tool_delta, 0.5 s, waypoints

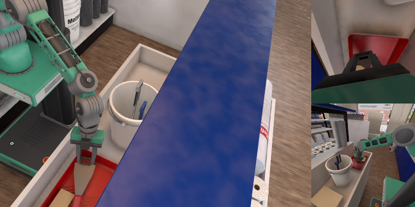R -97 921 450, -2 96 -26, 100 0 -6, 43. Camera 1019, 15 76 64, 98 -19 0

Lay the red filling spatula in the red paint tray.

R533508566500517504490
